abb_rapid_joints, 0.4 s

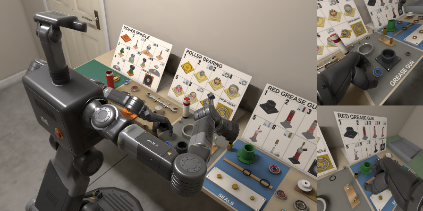R joints 113 92 -121 119 -133 63 -78, 428 -468 173, 30 21 -93, 57 -82 0, 23, tips 15 21 124, 15 73 125, 6 43 74, -10 40 66, -21 39 60. L joints 48 4 -82 103 19 -69 83, 330 -201 48, -15 -40 -90, -94 34 0, 35, tips 15 -12 124, 15 -81 126, 6 -44 75, -10 -40 67, -22 -39 60. Torso joints 360. Base. Camera -384 -811 1054, 56 51 -65, 67 -74 0
T_ROB_R: MoveAbsJ [113.4,91.6,-120.8,119.1,-133.4,63.4,-78.0], vmax, fine, tool0;
T_ROB_R: g_MoveTo 22.5;
T_ROB_R: Set_thumb [15.3,20.6,124.0];
T_ROB_R: Set_index [15.4,73.0,125.1];
T_ROB_R: Set_middle [6.5,43.4,74.3];
T_ROB_R: Set_ring [-9.8,40.4,66.3];
T_ROB_R: Set_little [-21.5,39.0,59.9];
T_ROB_L: MoveAbsJ [47.9,4.2,-82.2,102.6,19.3,-68.6,82.8], vmax, fine, tool0;
T_ROB_L: g_MoveTo 35.1;
T_ROB_L: Set_thumb [14.9,-12.3,124.4];
T_ROB_L: Set_index [15.0,-81.2,125.6];
T_ROB_L: Set_middle [6.2,-43.5,74.6];
T_ROB_L: Set_ring [-9.8,-40.2,66.5];
T_ROB_L: Set_little [-21.7,-39.5,59.9];
Set_torso [360.2];
Set_base [0.0,0.0,0.0];

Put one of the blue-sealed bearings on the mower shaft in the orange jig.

T_ROB_R: g_MoveTo 23.1;
T_ROB_R: Set_thumb [15.4,20.0,123.7];
T_ROB_R: Set_index [15.4,73.2,125.1];
T_ROB_R: Set_middle [6.6,43.4,73.8];
T_ROB_R: Set_ring [-9.9,40.5,66.4];
T_ROB_R: Set_little [-20.7,39.1,59.5];
T_ROB_L: MoveAbsJ [47.3,3.3,-82.6,100.7,18.5,-67.5,82.7], vmax, fine, tool0;
T_ROB_L: g_MoveTo 34.7;
T_ROB_L: Set_thumb [15.0,-12.3,123.6];
T_ROB_L: Set_index [15.0,-81.4,125.6];
T_ROB_L: Set_middle [6.1,-43.3,74.3];
T_ROB_L: Set_ring [-9.9,-41.0,66.0];
T_ROB_L: Set_little [-21.5,-39.5,60.0];
Set_base [-0.2,-0.1,0.0];
